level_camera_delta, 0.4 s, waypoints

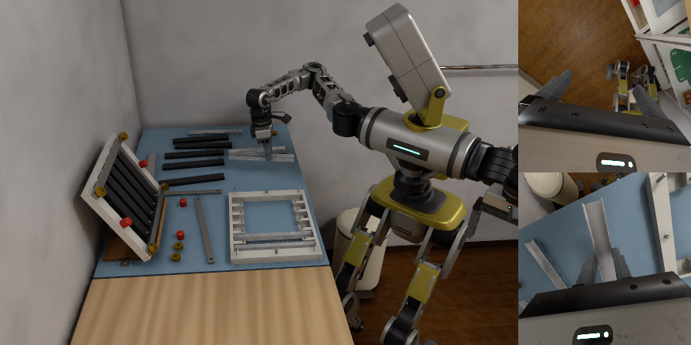R 35 727 1272, 19 98 0, -7 1 -100, 29. L 501 596 664, 0 100 0, -71 0 71, 110. Base. Camera 818, 0 53 85, 100 0 0

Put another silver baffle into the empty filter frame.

R514500357499492499471 L500500500 B500500500
